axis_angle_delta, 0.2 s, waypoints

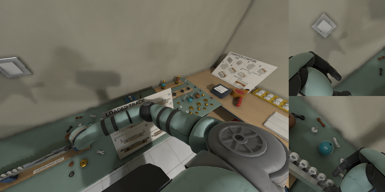R 458 77 74, 1 1 -100, 99 -16 1, 14, tips 12 20 104, 13 58 105, 6 37 60. L 433 280 426, 0 0 -100, -99 -12 0, 14, tips 13 -21 104, 13 -58 105, 6 -37 62. Base. Head -30 41. Camera 105 -40 647, 61 -38 -70, -50 -87 4

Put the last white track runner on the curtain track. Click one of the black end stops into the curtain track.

right position: 0.0 0.0 2.4; gripper: 1.4; thumb: 0.0 0.0 0.0; index: 0.0 -0.1 0.0; middle: 0.0 0.0 0.1
left position: 0.0 0.0 0.0; gripper: 1.4; thumb: 0.0 0.0 0.0; index: 0.0 0.1 0.0; middle: 0.0 0.0 0.0
base: 0.0 0.0 0.0
head: 0.1 0.0
